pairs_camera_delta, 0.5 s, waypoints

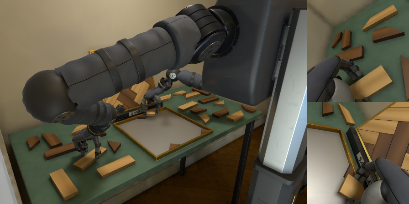R -10 45 1161, -1 92 39, -99 -6 11, 39, tips 15 19 124, 24 74 125, 6 74 125, -10 42 56, -22 42 51. L -236 191 843, 0 92 40, 87 20 -46, 47, tips 15 -17 125, 24 -79 125, 6 -78 125, -10 -40 65, -22 -39 59. Base. Camera 1339, 1 -92 -39

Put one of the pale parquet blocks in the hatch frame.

R: position x=-1 y=+5 z=+3 grip=-13 thumb thumb_x=+0 thumb_y=+1 thumb_z=+0 index index_x=+0 index_y=+0 index_z=+0 middle middle_x=+0 middle_y=+0 middle_z=+0 ring ring_x=+0 ring_y=+0 ring_z=+0 little little_x=+0 little_y=+0 little_z=+0 | L: position x=-1 y=+12 z=+5 rotation rx=+0.0 ry=-0.1 rz=+0.1 grip=-22 thumb thumb_x=+1 thumb_y=-15 thumb_z=-3 index index_x=-1 index_y=+9 index_z=-1 middle middle_x=+0 middle_y=+8 middle_z=-2 ring ring_x=+0 ring_y=+0 ring_z=-1 little little_x=+1 little_y=+0 little_z=-1 | base forward=+0 left=+0 turn_left=+0.0
